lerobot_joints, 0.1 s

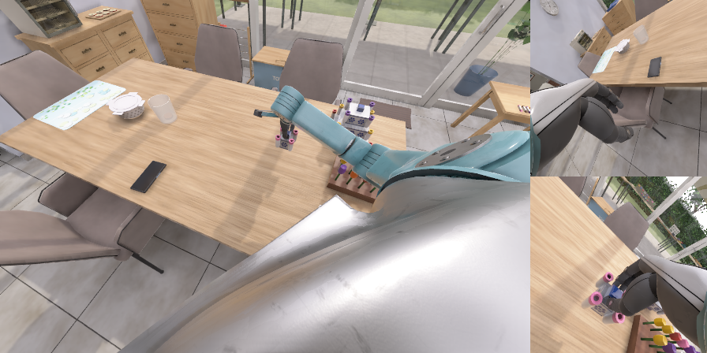R joints 24 39 -19 107 7 -102 73, 471 -396 192, 0 0 -100, 55 -84 0, 21, tips 15 29 124, 21 65 125, 4 66 125. L joints 52 93 -52 123 71 -52 32, 419 401 319, 0 0 -100, -99 10 0, 41, tips 15 -19 124, 21 -75 126, 4 -75 125. Torso joints 389. Base. Head -34 57. Camera 100 -40 672, 45 -31 -84, -57 -82 0
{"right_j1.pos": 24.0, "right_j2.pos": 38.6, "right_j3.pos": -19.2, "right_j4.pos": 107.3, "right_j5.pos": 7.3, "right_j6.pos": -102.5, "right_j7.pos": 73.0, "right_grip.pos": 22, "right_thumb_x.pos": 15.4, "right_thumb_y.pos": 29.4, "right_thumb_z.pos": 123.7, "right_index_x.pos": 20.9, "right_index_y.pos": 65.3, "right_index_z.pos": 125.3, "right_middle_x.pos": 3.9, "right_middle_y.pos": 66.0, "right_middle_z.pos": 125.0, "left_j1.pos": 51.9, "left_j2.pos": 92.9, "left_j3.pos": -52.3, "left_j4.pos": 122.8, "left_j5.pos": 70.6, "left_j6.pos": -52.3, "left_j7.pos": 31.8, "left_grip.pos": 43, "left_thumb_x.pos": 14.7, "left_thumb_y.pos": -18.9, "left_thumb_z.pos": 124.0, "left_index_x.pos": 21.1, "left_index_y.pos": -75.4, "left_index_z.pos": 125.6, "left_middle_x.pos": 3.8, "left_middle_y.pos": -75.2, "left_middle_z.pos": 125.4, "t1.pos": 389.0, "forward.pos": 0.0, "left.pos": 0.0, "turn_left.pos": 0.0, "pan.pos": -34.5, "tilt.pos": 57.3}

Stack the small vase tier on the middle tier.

{"right_j1.pos": 21.1, "right_j2.pos": 45.6, "right_j3.pos": -13.2, "right_j4.pos": 108.0, "right_j5.pos": 13.9, "right_j6.pos": -99.3, "right_j7.pos": 70.0, "right_grip.pos": 7, "right_thumb_x.pos": 16.3, "right_thumb_y.pos": 41.3, "right_thumb_z.pos": 120.4, "right_index_x.pos": 20.5, "right_index_y.pos": 55.8, "right_index_z.pos": 122.8, "right_middle_x.pos": 4.0, "right_middle_y.pos": 61.8, "right_middle_z.pos": 123.6, "left_j1.pos": 51.9, "left_j2.pos": 92.8, "left_j3.pos": -52.3, "left_j4.pos": 122.8, "left_j5.pos": 70.5, "left_j6.pos": -52.3, "left_j7.pos": 31.9, "left_grip.pos": 44, "left_thumb_x.pos": 14.8, "left_thumb_y.pos": -18.7, "left_thumb_z.pos": 124.0, "left_index_x.pos": 21.0, "left_index_y.pos": -76.0, "left_index_z.pos": 125.5, "left_middle_x.pos": 3.8, "left_middle_y.pos": -75.9, "left_middle_z.pos": 125.3, "t1.pos": 389.3, "forward.pos": 0.0, "left.pos": 0.0, "turn_left.pos": 0.0, "pan.pos": -34.4, "tilt.pos": 57.3}
